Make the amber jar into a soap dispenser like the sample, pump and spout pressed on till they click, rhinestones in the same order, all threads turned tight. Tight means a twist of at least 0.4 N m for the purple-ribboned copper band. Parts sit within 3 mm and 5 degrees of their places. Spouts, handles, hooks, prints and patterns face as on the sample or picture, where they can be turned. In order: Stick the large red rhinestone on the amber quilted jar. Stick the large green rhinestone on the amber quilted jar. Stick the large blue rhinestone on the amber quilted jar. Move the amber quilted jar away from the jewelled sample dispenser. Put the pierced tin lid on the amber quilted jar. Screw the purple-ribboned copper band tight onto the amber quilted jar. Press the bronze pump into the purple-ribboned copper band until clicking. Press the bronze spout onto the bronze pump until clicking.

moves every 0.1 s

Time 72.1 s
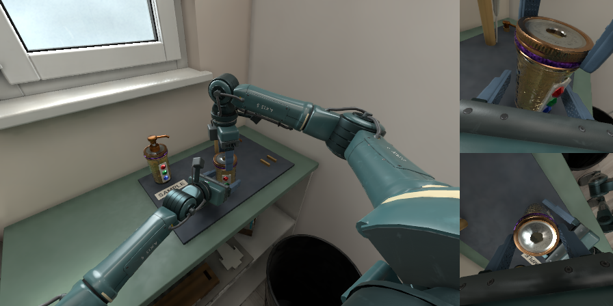C536 R498593368500600499527499404071e564554336 L498612370550534580585499447082e434593260 E469536

R500500500501499500500
hold
R500500501501498500500
R500500501500492500500 L497499495
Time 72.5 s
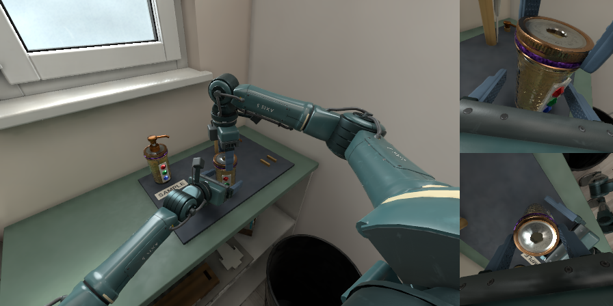C536 R498593368500600500528500404071e564554336 L498612370549534580585500448096e435594260 E469536

R500500501500485500500 L494497490
R500500500501477500500 L491496485
R500500500501472500500 L490494482
R500500500501473500500 L489491482501501500500
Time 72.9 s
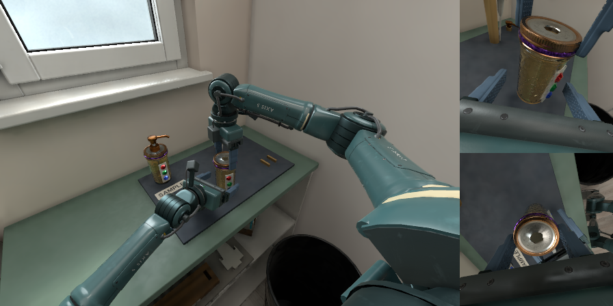C536 R498593368500600500557500418071e564553336 L495610364549534580585500448096e430598255 E469536

R500500500500476500500 L490487484501502499500
R500500501500481499500 L491483488501502499500
R500500501500487500515 L492480490501503499500
R500500500500494500500 L492478492502503499500
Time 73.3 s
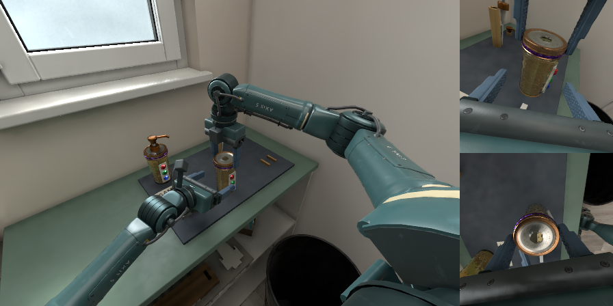C536 R498593368501600500578499437077e564553336 L491603359552532579584499445096e423598252 E469536

L493476493502503499500
L493476493502503499500
R500499500501500500500 L493476492502503499500
R500493501501499501500 L493476492501503498500
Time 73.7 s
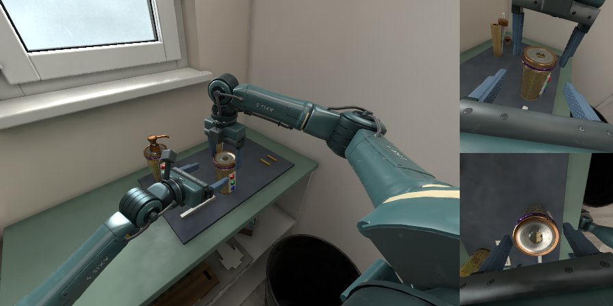C536 R498593368501600500579499438086e564553336 L488593355556529578581500442096e417595251 E469536

R500486503501498501500 L492475493501503498500
R500482507502493503500 L492476493502504499500e482487501
R500481512504488505460 L493477493502504499500e483487501
R502483520507481508460 L494479493502503499500e487489500
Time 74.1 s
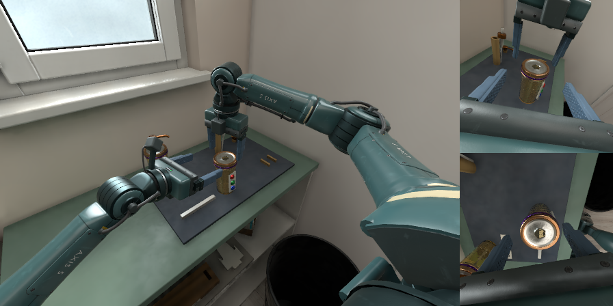C536 R498586370497600502583504445086e565550336 L485583352560526576578500438096e410590251 E469536

R502486525509475511460 L495482494502502499500
R502490529512472511467 L496486496
R502493531514471511500 L497491498500501499500
R502493532516471510500 L499496499
